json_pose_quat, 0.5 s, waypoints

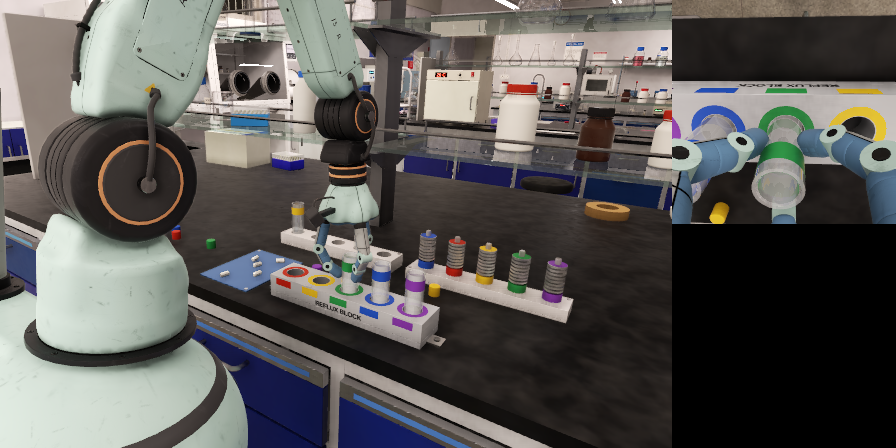R 308 -73 897, 1 -5 -100, 52 85 -4, 23, tips 0 -21 145, 16 10 144, -17 10 144. Base. Camera -284 -437 1205, 79 53 -31, 56 -83 2
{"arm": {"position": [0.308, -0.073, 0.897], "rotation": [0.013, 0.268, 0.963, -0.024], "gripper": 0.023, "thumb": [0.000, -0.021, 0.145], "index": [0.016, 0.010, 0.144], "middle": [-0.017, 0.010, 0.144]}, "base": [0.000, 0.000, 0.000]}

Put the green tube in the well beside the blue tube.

{"arm": {"gripper": 0.030, "thumb": [0.000, -0.024, 0.145], "index": [0.018, 0.011, 0.144], "middle": [-0.019, 0.011, 0.144]}}
